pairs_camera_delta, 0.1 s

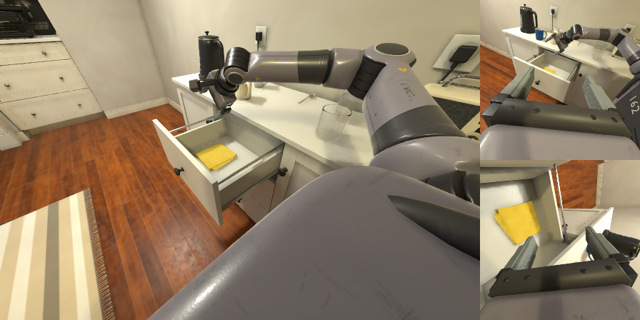R -103 -196 562, -47 12 88, -44 -89 -12, 94. L -254 -4 112, 41 -42 81, 90 31 -30, 94. Camera 1095, 0 -75 -66

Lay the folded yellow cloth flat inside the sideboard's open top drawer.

done
